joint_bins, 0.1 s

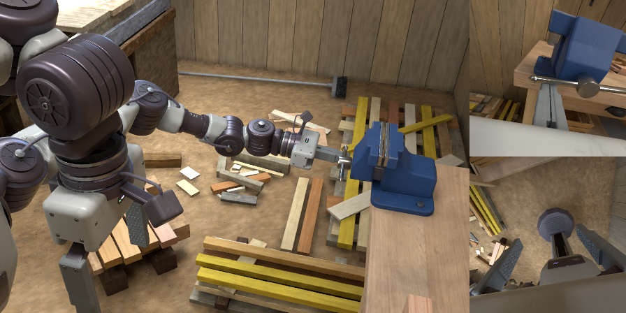R joints 152 0 -103 87 -84 62 173, 378 30 1139, 0 0 -100, 0 -100 0, 104. L joints 55 81 -83 65 25 17 96, 621 671 903, 100 -1 -9, -1 -100 0, 0. Torso joints 576. Camera 599 -269 1536, -23 79 -57, 96 28 0

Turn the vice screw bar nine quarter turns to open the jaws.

128 129 128 129 128 128 128 255 134 134 132 140 117 123 124 0 128
